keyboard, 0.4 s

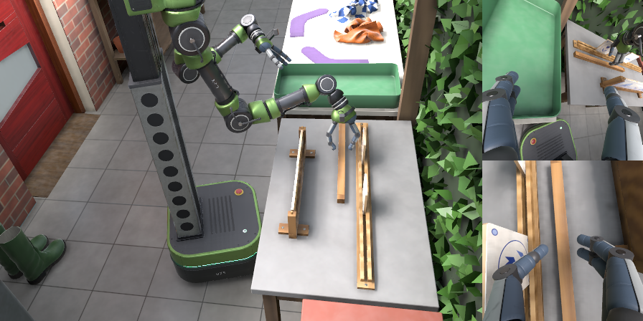R 256 1150 1294, -10 85 -51, -98 -1 17, 44, tips 0 -31 146, 12 30 147, -12 30 147. L 70 1028 1718, 65 62 -44, -23 -38 -89, 126, tips 0 75 145, 12 -74 147, -12 -74 147. Base. Camera 1220, -7 67 74, 99 11 0

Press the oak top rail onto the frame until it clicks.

R> f1
